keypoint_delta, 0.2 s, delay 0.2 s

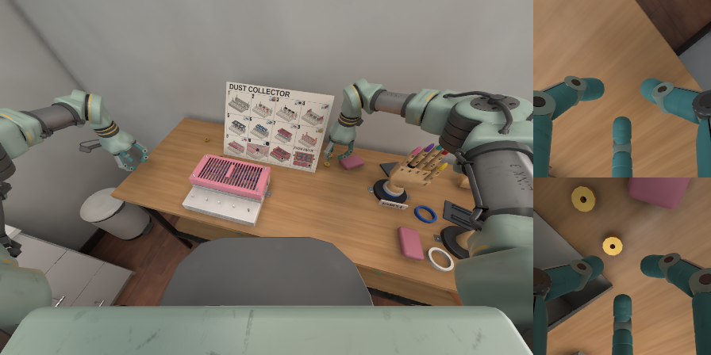R 268 506 510, 0 100 -1, 10 -1 -99, 38, tips 0 -27 147, 23 13 147, -23 14 147. L -512 511 474, -5 100 5, -88 -7 47, 37, tips 0 27 147, 23 -13 147, -23 -13 147. Base. Head 0 52. Camera 591, 0 79 61, 100 0 0

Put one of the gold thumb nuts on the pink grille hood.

R497506509500499496498499505t500501499i500500499m499500500 L500500500504499497496499501t500500500i499500500m500500499 B500500500
